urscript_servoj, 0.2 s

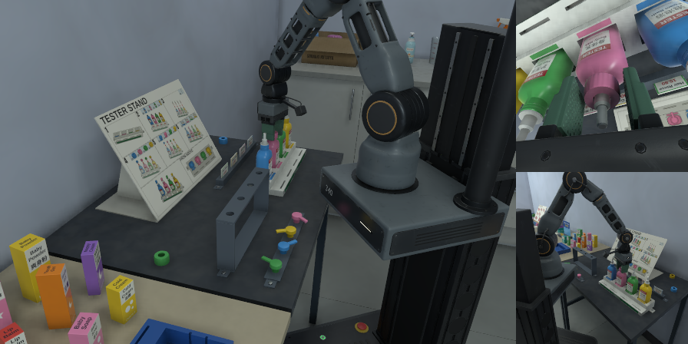R joints 67 25 118 0 37 162, 214 -367 143, 0 0 -100, 76 65 0, 42. Torso joints 545. Base. Camera 662 788 609, -30 -85 -44, -95 32 2
servoj([1.1726, 0.4391, 2.0527, -0.0015, 0.6520, 2.8339])
rq_move(142)
set_torso([0.545])
set_base([0.000, 0.000, 0.0000])

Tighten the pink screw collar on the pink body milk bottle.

servoj([1.1721, 0.4441, 2.0484, -0.0029, 0.6508, 2.5217])
set_base([0.000, 0.000, 0.0001])
